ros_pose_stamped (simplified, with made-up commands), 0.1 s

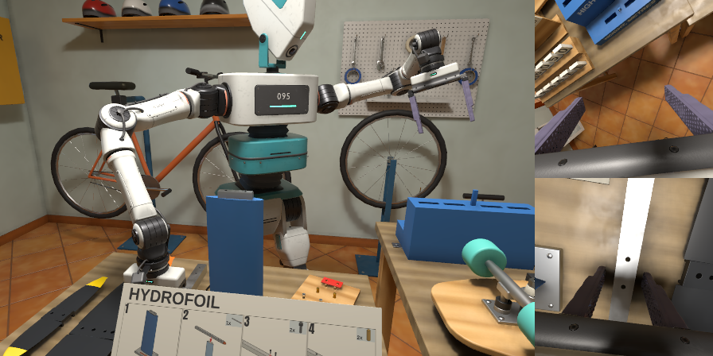R 406 -475 19, 0 0 -100, -59 -81 0, 58. L 458 392 481, 34 8 -94, -80 -50 -33, 128. Base. Camera 1102 -547 588, -86 44 -27, 46 89 1
right_pose: {position: {x: 0.4057, y: -0.4749, z: 0.0190}, orientation: {x: -0.951, y: 0.308, z: 0.000, w: 0.000}}
right_gripper: {position: 0.0582}
left_pose: {position: {x: 0.4576, y: 0.3924, z: 0.4810}, orientation: {x: -0.856, y: 0.485, z: -0.131, w: 0.119}}
left_gripper: {position: 0.1280}
base: {forward: 0.0000, left: 0.0000, turn_left: 0.000}

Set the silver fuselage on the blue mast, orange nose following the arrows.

right_pose: {position: {x: 0.4057, y: -0.4748, z: 0.0186}, orientation: {x: -0.951, y: 0.308, z: 0.000, w: 0.000}}
right_gripper: {position: 0.0182}
left_pose: {position: {x: 0.4575, y: 0.3925, z: 0.4811}, orientation: {x: -0.856, y: 0.485, z: -0.131, w: 0.119}}
base: {forward: -0.0002, left: 0.0000, turn_left: 0.000}
